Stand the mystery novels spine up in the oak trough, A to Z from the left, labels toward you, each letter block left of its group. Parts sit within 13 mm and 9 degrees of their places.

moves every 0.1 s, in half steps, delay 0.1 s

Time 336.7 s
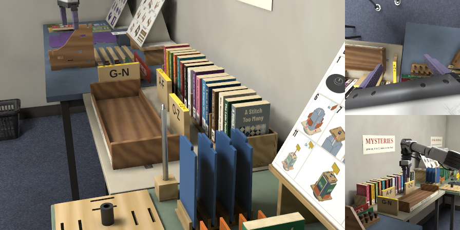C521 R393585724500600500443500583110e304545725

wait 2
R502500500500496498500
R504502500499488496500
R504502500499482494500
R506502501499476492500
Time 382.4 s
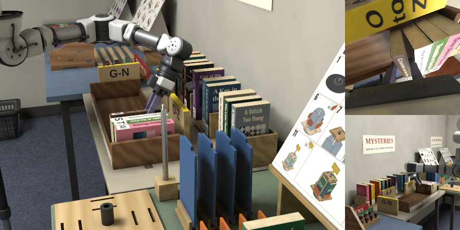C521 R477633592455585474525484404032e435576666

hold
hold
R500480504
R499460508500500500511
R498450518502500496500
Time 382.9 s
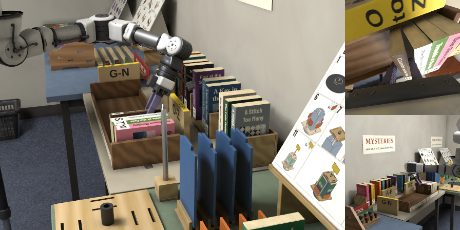C521 R477630592455585474525484404032e434574667

R501456528503498490500
R506474547506496481500
R511492562509496473500
R512500570512496467500
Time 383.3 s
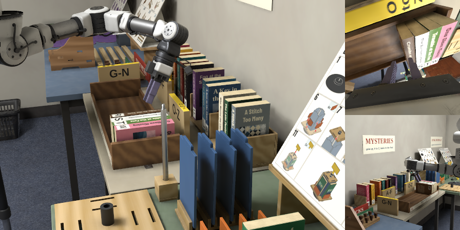C521 R477623600464590476525485404032e427567673

R511502572514494465500
R513500574514494465500
R513498574512496467500
R513498574512496467500
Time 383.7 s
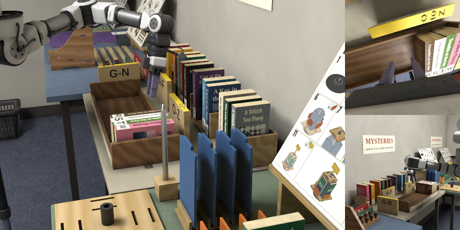C521 R480623616489598485525488404043e414562682

R513498572512496465500
R513496572514496465500e434494532
R513496574514496467500
R513496574512496467500
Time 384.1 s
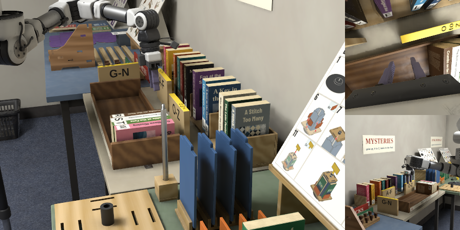C521 R483622632514599495525491404043e400560689

R513496574512496465500
R513494574514496465500
R513494574514496465500
R513494574512498465500
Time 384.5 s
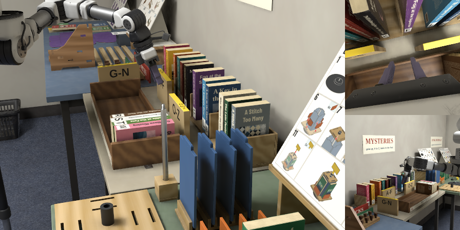C521 R486621648538592505526494404043e385561694

R511492574512498465500
R511492574514498465500
R513492574514498465500
R511492572514498467500
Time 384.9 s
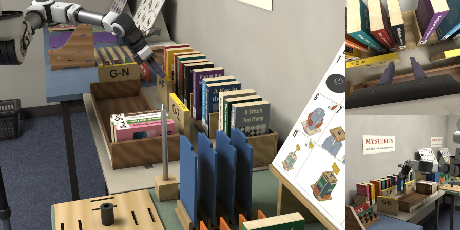C521 R488620664560579514526497404043e371567697

R511490572512498465500
R511488572512500465500
R508490567512500469500
R506492553511498475500
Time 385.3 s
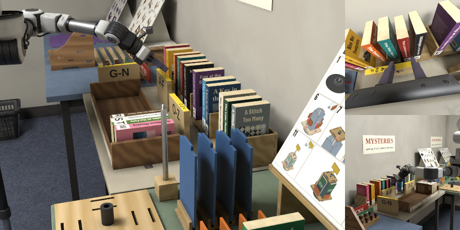C521 R491617679577560521526499403043e359578697

R506494535506498483500e476536497
R504498517503500490500e488512499
Re496502500
hold
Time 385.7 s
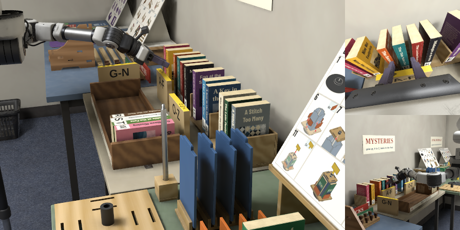C521 R491617686583550523527501404043e356583697

hold
R521512507
R544524516500498500500
R556534519
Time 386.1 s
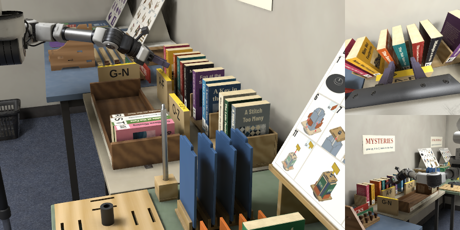C521 R494618687583550524527501404043e360585697

R554534517500498500497
R549528514e542518499
R539522511e536508498
R521512507
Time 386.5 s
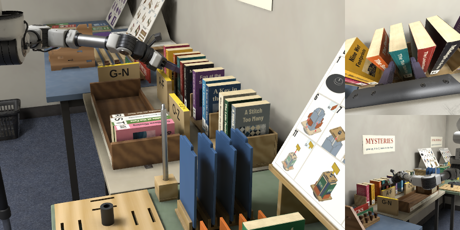C521 R506625690583550524528501404040e370589697

hold
hold
R500500500500500500487
hold
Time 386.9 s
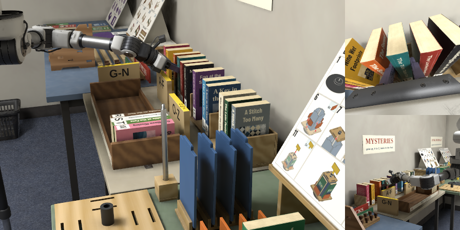C521 R507626690583550524528501404037e371589697

hold
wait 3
R500474500500500502500
R500444500500500504500
R500410498500500504500
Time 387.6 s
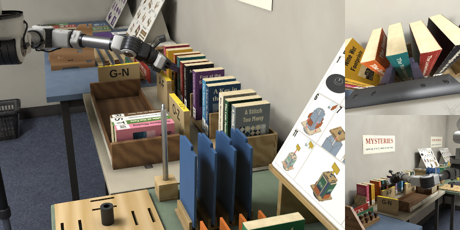C521 R507623691582552524528501404037e371584697

R498392498497500506500
R498384498497500508500e503394494
R496386500499500508500e501394488
R490398499496500516500
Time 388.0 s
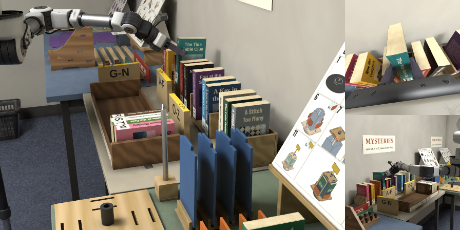C521 R507601690578558523528500404037e372562696

R482416498493500525500
R476440495492500531500
R473460493492500535500
R473468493492500535500e532472486
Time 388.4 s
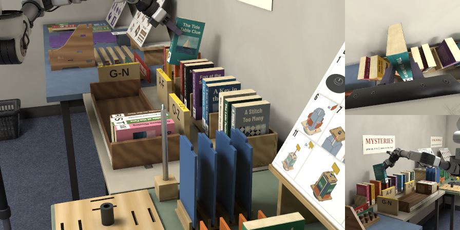C521 R503585689564574519528501404037e376547691

R472468495490500535500e537494492
R471472492490500535500e541494491
R469474486490498535500e544494489
R467484472490498535500e546502489
